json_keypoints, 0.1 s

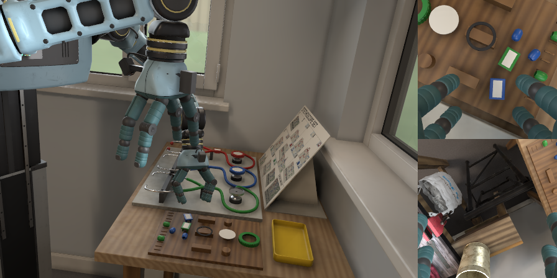R 535 -69 334, 0 0 -100, 0 100 0, 112, tips 19 -66 131, 19 66 131, -19 66 131, -19 -66 131. L 399 251 64, 30 -24 -92, -62 -78 0, 53, tips 19 35 131, 19 -35 131, -19 -35 131, -19 34 131. Base. Camera 868 -474 522, -49 81 -31, 83 54 9
{"right": {"points": [535.1, -68.3, 454.2, 535.0, -134.4, 334.3, 535.0, -2.7, 334.0], "thumb": [18.6, -65.8, 131.2], "index": [18.6, 65.7, 131.2], "middle": [-18.6, 65.7, 131.2], "ring": [-18.6, -65.7, 131.2]}, "left": {"points": [362.8, 279.9, 174.6, 375.7, 222.2, 63.9, 421.3, 279.6, 63.6], "thumb": [18.9, 34.9, 130.6], "index": [18.6, -34.7, 131.1], "middle": [-18.6, -34.8, 130.7], "ring": [-18.6, 34.5, 130.9]}, "base": [0.0, 0.0, 0.000]}

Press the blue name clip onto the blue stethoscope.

{"right": {"points": [535.2, -68.4, 454.1, 535.1, -134.4, 334.2, 535.1, -2.7, 334.0]}, "left": {"points": [368.3, 256.5, 154.9, 379.9, 196.1, 45.3, 429.1, 251.8, 45.0], "thumb": [19.4, 34.6, 130.5], "index": [18.6, -35.5, 131.1], "middle": [-18.6, -35.3, 130.8], "ring": [-18.6, 35.1, 131.0]}, "base": [0.1, -0.1, 0.000]}
